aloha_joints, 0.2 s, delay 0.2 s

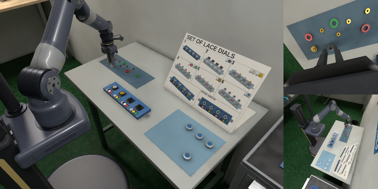R joints -33 60 68 0 52 32, 519 301 36, 0 1 -100, 1 -100 -1, 24. Torso joints 525. Base. Camera -6 -703 710, 45 61 -65, 77 -63 -6
[-0.578, 1.041, 1.191, 0.003, 0.901, 0.564, 0.22, 0.525, 0.000, 0.000, 0.000]

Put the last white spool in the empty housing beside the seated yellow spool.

[-0.578, 1.066, 1.189, 0.003, 0.878, 0.564, 0.22, 0.525, 0.000, 0.000, 0.000]
